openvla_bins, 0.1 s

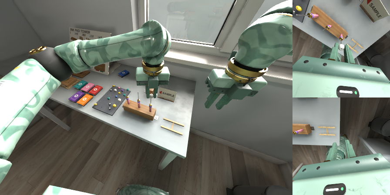R 230 24 333, -1 67 74, 99 11 -9, 26. L 22 -11 417, 1 67 75, 100 -3 2, 19. Base. Camera 476, 0 -67 -74

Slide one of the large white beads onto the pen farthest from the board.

128 128 128 128 128 128 61 128 131 132 128 128 128 35 128 128 128
